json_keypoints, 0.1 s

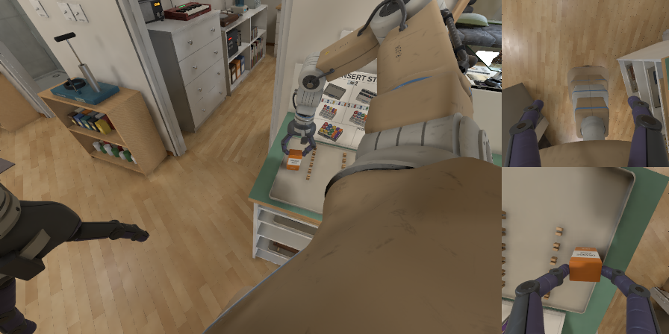R 287 -586 89, 0 -1 -100, 84 54 0, 43, tips 0 -31 146, 0 30 146. L 283 24 310, 0 0 -100, 0 -100 0, 126, tips 0 75 146, 0 -74 147. Base. Head -50 48. Camera 71 -64 609, 43 -51 -75, -77 -64 0
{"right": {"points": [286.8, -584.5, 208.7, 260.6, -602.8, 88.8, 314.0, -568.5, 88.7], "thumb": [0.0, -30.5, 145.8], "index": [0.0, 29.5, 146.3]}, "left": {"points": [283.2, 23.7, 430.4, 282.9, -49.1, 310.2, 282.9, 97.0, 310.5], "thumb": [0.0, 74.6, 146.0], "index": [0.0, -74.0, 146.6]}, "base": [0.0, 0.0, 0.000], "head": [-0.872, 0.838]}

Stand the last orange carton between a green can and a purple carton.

{"right": {"points": [287.4, -584.6, 222.1, 267.6, -598.8, 102.2, 308.3, -572.6, 102.1], "thumb": [0.0, -21.6, 143.8], "index": [0.0, 15.7, 143.3]}, "left": {"points": [283.0, 23.8, 430.4, 282.8, -49.0, 310.2, 282.8, 97.1, 310.5]}, "base": [0.1, 0.0, 0.000]}
